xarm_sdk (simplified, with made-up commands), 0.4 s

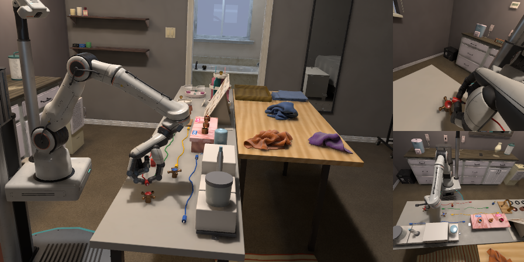R 480 -282 57, 4 -35 -93, -99 -12 0, 0, tips 25 51 154, 27 79 156, 9 62 90, -14 59 81, -31 59 73. Base. Camera 547 -1403 672, 9 94 -34, 100 -8 4
arm.set_servo_cartesian([480.3, -282.3, 57.0, 180.0, -20.8, -83.0])
arm.set_gripper_position(0)
arm.move_thumb(24.6, 50.5, 154.0)
arm.move_index(27.4, 79.5, 156.2)
arm.move_middle(9.2, 62.5, 90.3)
arm.move_ring(-13.8, 58.5, 80.9)
arm.move_little(-30.9, 58.7, 72.8)
base.move(0.0, 0.0, 0.0)

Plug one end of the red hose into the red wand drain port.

arm.set_servo_cartesian([528.9, -299.9, 61.3, 180.4, -21.3, -65.6])
arm.set_gripper_position(2)
arm.move_thumb(26.6, 66.7, 147.0)
arm.move_index(28.9, 64.5, 148.2)
arm.move_middle(9.2, 64.1, 88.7)
arm.move_ring(-14.2, 61.3, 79.4)
arm.move_little(-30.9, 59.7, 71.8)
base.move(-0.2, 0.1, 0.0)
